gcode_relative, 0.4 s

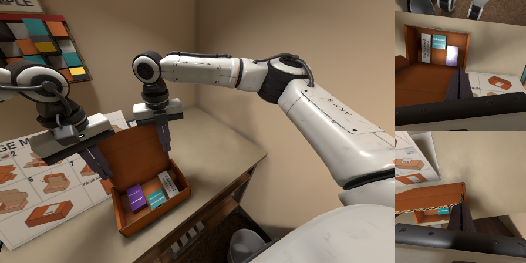R 494 -87 1008, 0 0 -100, -12 -99 0, 2. L 464 102 1008, 0 0 -100, -42 91 0, 2. Base. Camera 147 -38 1338, 71 -34 -62, -44 -90 0

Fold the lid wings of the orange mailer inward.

T1 G91 G1 X1.4 Y6.3 Z0.0 A0.2 B0.0 C-8.9 S50.1
T2 G91 G1 X3.1 Y-5.2 Z0.0 A-0.1 B0.0 C9.1 S42.0
